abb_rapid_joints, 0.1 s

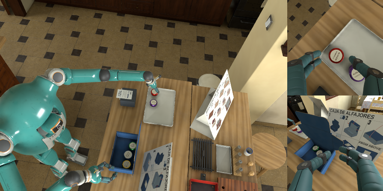R joints 53 47 -26 109 61 -64 99, 567 -92 1047, 58 58 -57, 71 -71 0, 20, tips 0 -19 145, 12 18 146, -12 18 146. L joints 48 51 -2 51 26 -85 127, 544 632 868, 16 34 -93, 80 -59 -7, 71, tips 0 44 146, 12 -43 146, -12 -43 147. Torso joints 484. Base. Camera 792 -366 2356, -17 51 -84, 92 39 5
T_ROB_R: MoveAbsJ [52.8,46.5,-25.8,108.9,61.1,-64.0,98.5], vmax, fine, tool0;
T_ROB_R: g_MoveTo 19.7;
T_ROB_R: Set_thumb [0.0,-19.2,145.5];
T_ROB_R: Set_index [11.5,17.6,146.3];
T_ROB_R: Set_middle [-11.5,17.6,146.3];
T_ROB_L: MoveAbsJ [47.6,50.8,-1.7,51.2,26.3,-85.4,127.2], vmax, fine, tool0;
T_ROB_L: g_MoveTo 70.6;
T_ROB_L: Set_thumb [0.0,44.5,145.7];
T_ROB_L: Set_index [11.5,-43.2,146.5];
T_ROB_L: Set_middle [-11.5,-43.2,146.9];
Set_torso [483.8];
Set_base [0.0,0.0,0.0];

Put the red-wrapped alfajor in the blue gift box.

T_ROB_R: g_MoveTo 19.8;
T_ROB_R: Set_index [11.5,17.9,146.4];
T_ROB_R: Set_middle [-11.5,17.9,146.4];
T_ROB_L: MoveAbsJ [47.2,49.8,-1.9,49.6,25.8,-83.3,127.1], vmax, fine, tool0;
T_ROB_L: g_MoveTo 71.2;
T_ROB_L: Set_thumb [0.0,44.7,145.7];
T_ROB_L: Set_index [11.5,-42.8,146.5];
T_ROB_L: Set_middle [-11.5,-43.1,146.9];
Set_base [-0.3,0.1,0.0];
